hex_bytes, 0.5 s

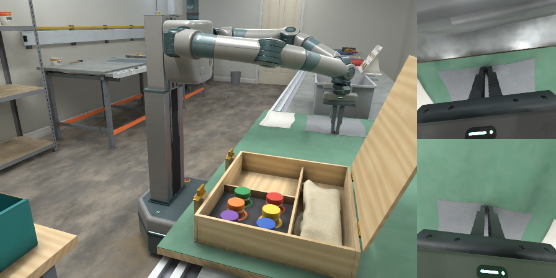R 553 433 1289, 0 100 0, -95 0 32, 9. L 635 433 1529, 0 100 0, 95 0 -33, 9. Base. Camera 447, 0 35 94, 100 -1 0

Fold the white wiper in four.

7FF7FF801800800800FFD800800800800800800FFF800800800
